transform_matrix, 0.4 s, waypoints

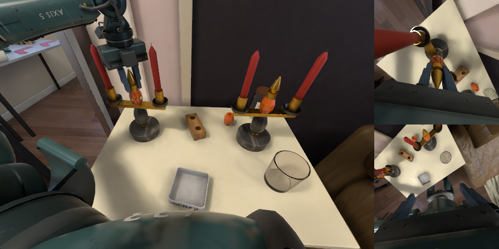R 351 -34 492, 0 0 -100, 0 -100 0, 110. L 409 368 206, 0 0 -100, 90 -45 0, 25. Base. Head 26 45. Camera 103 35 455, 64 31 -70, 43 -90 0
right matrix: 1.000 0.001 0.000 0.351 0.001 -1.000 -0.001 -0.034 0.000 0.001 -1.000 0.492; gripper: 0.110
left matrix: 0.446 0.895 0.004 0.409 0.895 -0.446 0.001 0.368 0.002 0.003 -1.000 0.206; gripper: 0.025
base: 0.000 0.000 0.000
head: 0.449 0.780

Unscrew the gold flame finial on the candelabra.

right matrix: 1.000 0.000 0.000 0.351 0.000 -1.000 0.000 -0.034 0.000 0.000 -1.000 0.492
left matrix: 0.916 0.402 0.002 0.408 0.402 -0.916 -0.008 0.368 -0.001 0.008 -1.000 0.207; gripper: 0.038
